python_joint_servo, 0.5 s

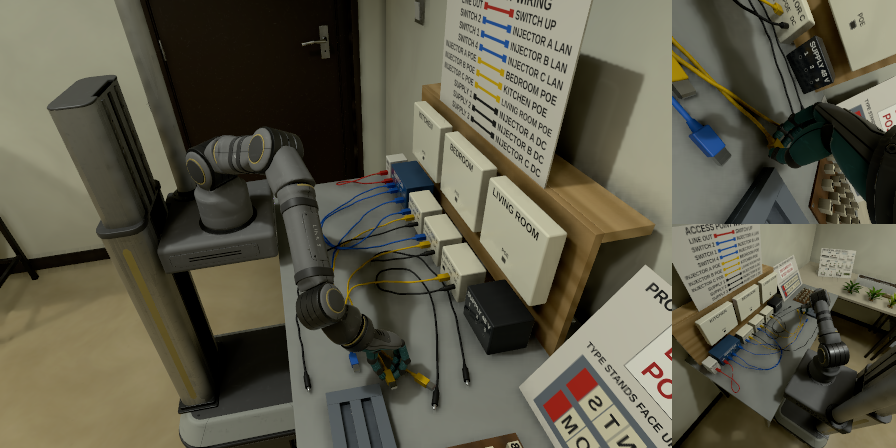R joints 47 63 -34 71 -97 -57 55, 358 -479 775, 3 -22 -98, 99 14 -1, 9, tips 13 28 104, 20 51 105, 5 50 105. Torso joints 498. Base. Camera 231 -940 1455, 9 81 -58, 98 -16 -7
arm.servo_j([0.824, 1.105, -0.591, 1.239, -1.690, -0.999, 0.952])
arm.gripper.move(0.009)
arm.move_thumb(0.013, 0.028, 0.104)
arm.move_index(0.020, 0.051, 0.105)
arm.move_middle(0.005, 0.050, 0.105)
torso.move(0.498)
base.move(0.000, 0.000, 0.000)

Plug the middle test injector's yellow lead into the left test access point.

arm.servo_j([0.690, 0.840, -0.633, 1.573, -1.727, -0.996, 0.855])
arm.gripper.move(0.000)
arm.move_thumb(0.015, 0.045, 0.098)
arm.move_index(0.019, 0.043, 0.102)
arm.move_middle(0.004, 0.042, 0.101)
